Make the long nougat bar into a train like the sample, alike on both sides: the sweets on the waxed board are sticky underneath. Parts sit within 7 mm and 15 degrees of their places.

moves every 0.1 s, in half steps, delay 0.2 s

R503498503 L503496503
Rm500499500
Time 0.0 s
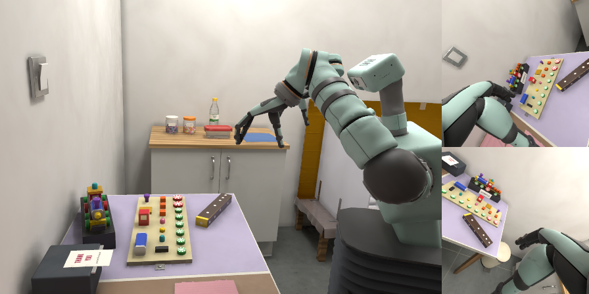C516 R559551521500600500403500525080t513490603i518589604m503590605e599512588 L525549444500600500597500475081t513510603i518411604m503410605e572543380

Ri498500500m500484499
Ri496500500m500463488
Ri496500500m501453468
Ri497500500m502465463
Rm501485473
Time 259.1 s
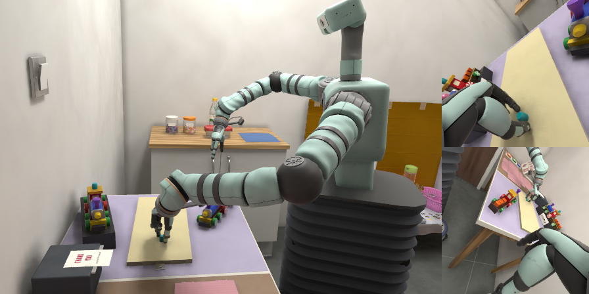C516 R500600584501600502463502407061t513489603i513589604m506536562e565528640 L465622455500600500563500422008t513475605i513445605m506463563e540557404

Li501505500
Lt500496499i500503499
Lt501491498i501506498m500500498
Lt501490498m500500497
hold
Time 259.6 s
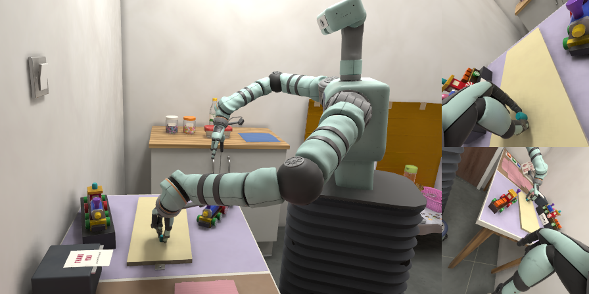C516 R500600584501600502463502407061t513489603i513589604m506536562e565528640 L465622455500600500563500422004t513473604i513449605m506463562e540557403

L502496501t501492498i501506498m500500497
L500496503m500500497
L498494506
L498494506m500500497
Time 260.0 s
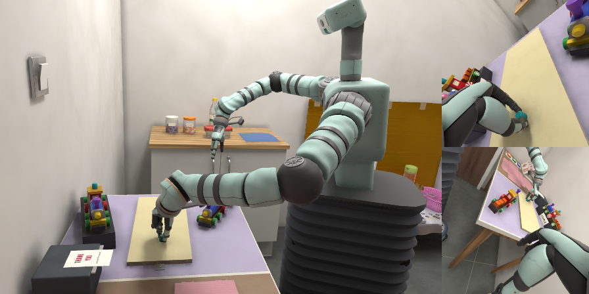C516 R500600584501600502463502407061t513489603i513589604m506536562e565528640 L465622455500600500563500422003t513472604i513448606m506463558e540557404

L498492506
L499484504
L505476504m500499498
L519460521
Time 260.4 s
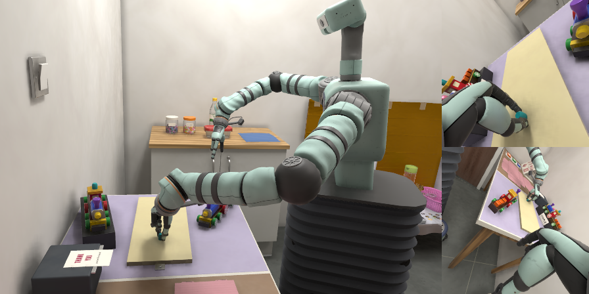C516 R500600584501600502463502407061t513489603i513589604m506536562e565528640 L464620456500600500563500422003t513472604i513448605m506463556e539556404

L535446542
L548444561
L556450570501502498500
L561460577
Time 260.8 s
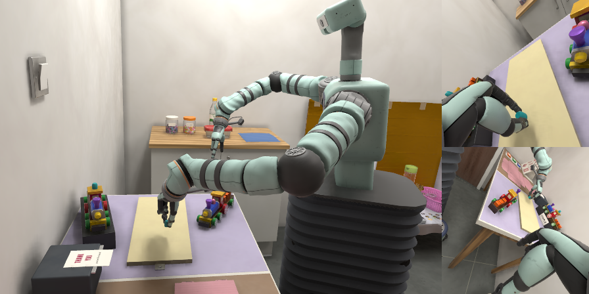C516 R500600584501600502463502407061t513489603i513589604m506536562e565528640 L471611465499600500563500422004t513472604i513448605m506462554e540550402

L562470579e490510510
L563476581
L565478582
L564480579
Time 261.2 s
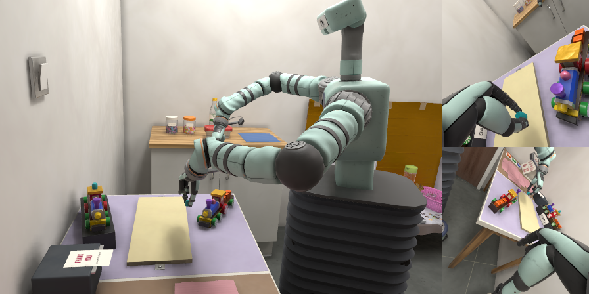C516 R500600584501600502463502407061t513489603i513589604m506536562e565528640 L484604482500600500562500422004t513472604i513448605m506462554e538550403

L564482579
L565484582
L560490575
L539502547
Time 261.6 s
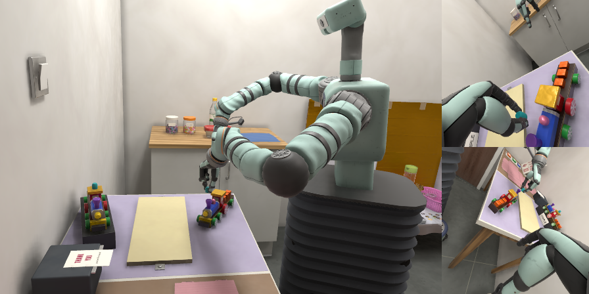C516 R501600584501600502463502407061t513489603i513589604m506536562e565528640 L498601500500600500562500422004t513472604i513448605m506462554e532557410

L517514520
L506512502
hold
hold
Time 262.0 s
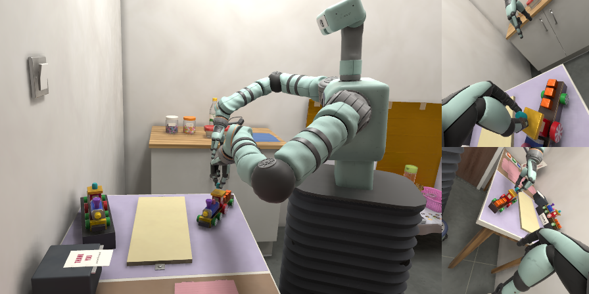C516 R500600584501600502463502407061t513489603i513589604m506536562e565528640 L503603506500600500562500422004t513472604i513448605m506462554e530562415

hold
L502502501
L503506500
L504508498
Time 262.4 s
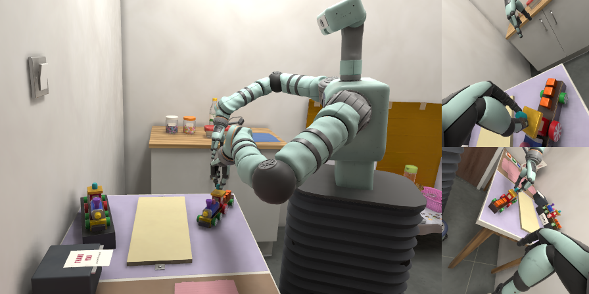C516 R500600584501600502463502407061t513489603i513589604m506536562e565528640 L502603506500600500562500422004t513472604i513448605m506462554e530562414

L504510498
L503508500
L501504498
L501502498
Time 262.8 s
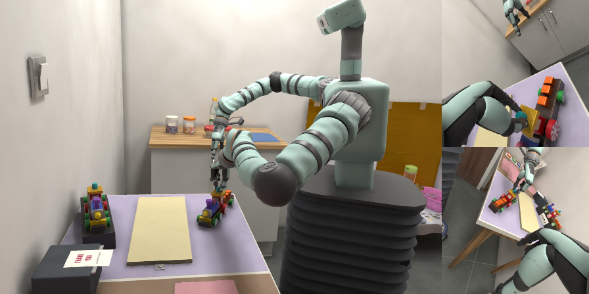C516 R501600584501600502463502407061t513489603i513589604m506536562e565528640 L503606506500600500562500422004t513472604i513449605m506462554e531564414

hold
hold
L500498500t500497499i500504499
Lt500499500i500500501
L502496501t500501500i500499500
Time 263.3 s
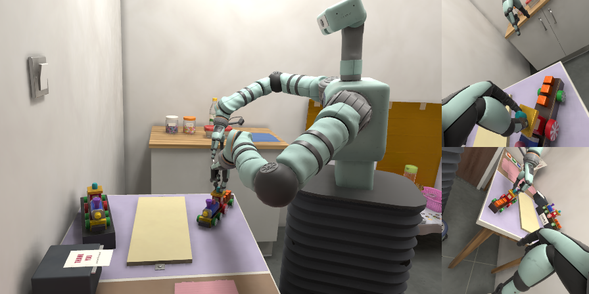C516 R501600584501600502463502407061t513489603i513589604m506536562e565528640 L503606506500600500562500422004t513472604i513449605m506462554e531564414

Lt500501500i500498500
L500498500t500502500i500498500
L500500500t500502500i500497500
L502502501t500502500
L503502500
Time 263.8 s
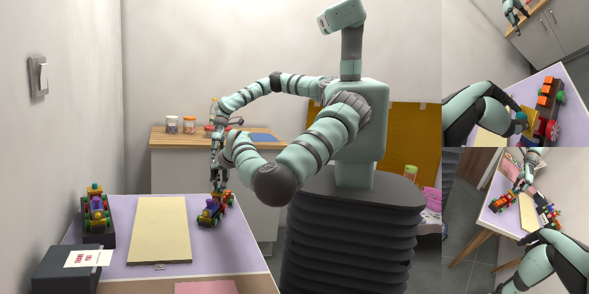C516 R500600584501600502463502407061t513489603i513589604m506536562e565528640 L502606506500600500562500422008t513475605i513447606m506462554e531564415

L503502500i500497500
Lt501501500
Li500497500
Lt501502500
Lt501505500i499495500m500500501
L503496500t501512500i499488500m500501504
L503488500t501520500i499481500m500501506
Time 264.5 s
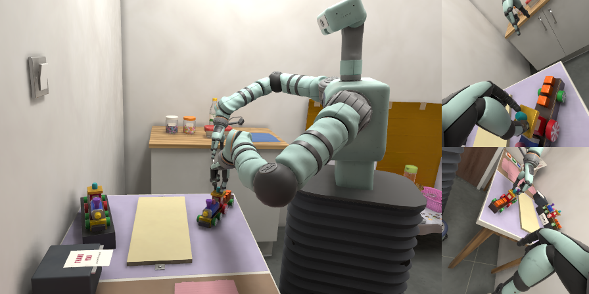C516 R501600584501600502463502407061t513489603i513589604m506536562e565528640 L502606506500600500562500422010t513476604i513444605m506462554e531564415

L500482500t500520499i500480499m500501506
L501476498t499517500i500484500
L500460500t499515500i500487500
L492448506t500513499i501489499m500500501
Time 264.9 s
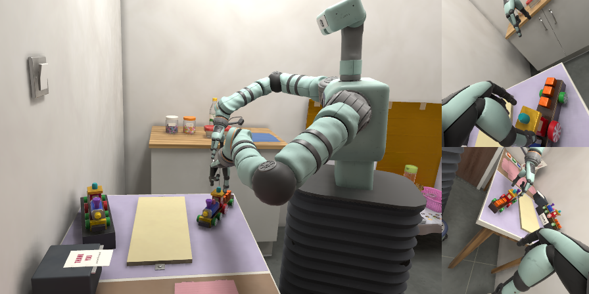C516 R500600584501600502463502407061t513489603i513589604m506536562e565528640 L502603506500600500562500422043t513498604i513421605m506464561e530562414

L466452519i500494499
L443460531
L433464538
L431466536
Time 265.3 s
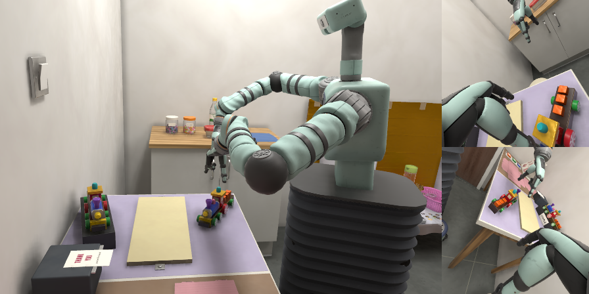C516 R501600584501600502463502407061t513489603i513589604m506536562e565528640 L495593510500600500562500422060t513510603i513411604m506464562e524557419

L445472529
L465478520
L484486510
hold
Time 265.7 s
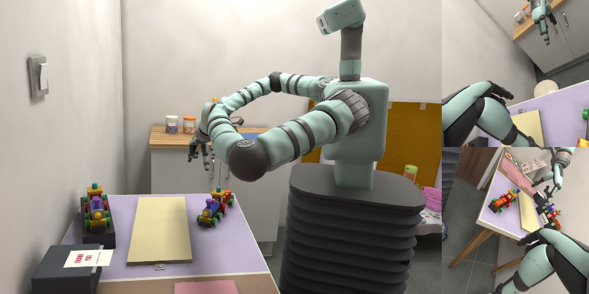C516 R500600584501600502463502407061t513489603i513589604m506536562e565528640 L483588516501600500562500422061t513511603i513411604m506464562e517554427

L501498498
hold
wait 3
L504498498
hold
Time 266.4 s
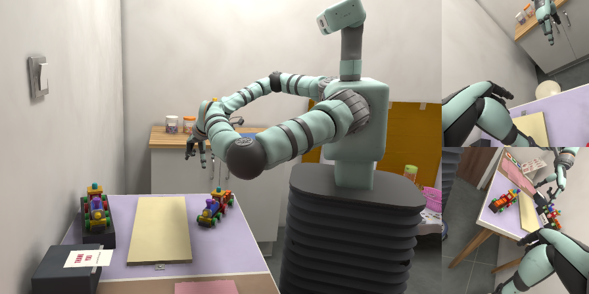C516 R500600584501600502463502407061t513489603i513589604m506536562e565528640 L482587517500600500562500422061t513511603i513411604m506464562e516554428

L501498498
hold
hold
hold
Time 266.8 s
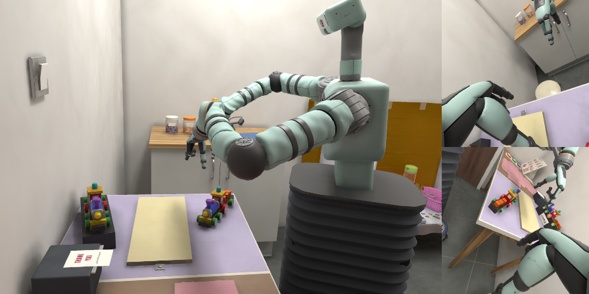C516 R501600584501600502463502407061t513489603i513589604m506536562e565528640 L482588517500600500562500422061t513511603i513411604m506464562e517554428

hold
hold
hold
hold
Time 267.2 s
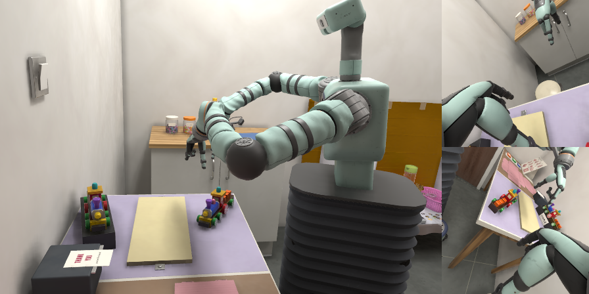C516 R500600584501600502463502407061t513489603i513589604m506536562e565528640 L482588517500600500562500422061t513511603i513411604m506464562e517554428

hold
hold
hold
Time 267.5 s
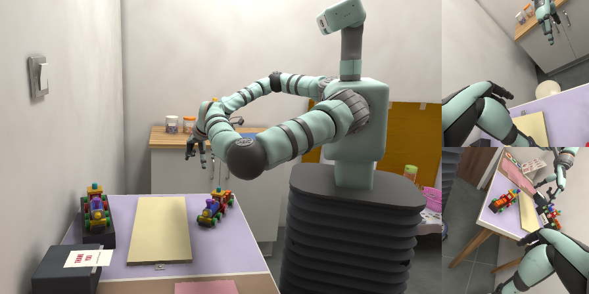C516 R500600584501600502463502407061t513489603i513589604m506536562e565528640 L482588517500600500562500422061t513511603i513411604m506464562e517554428

hold
hold
hold
hold
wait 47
done
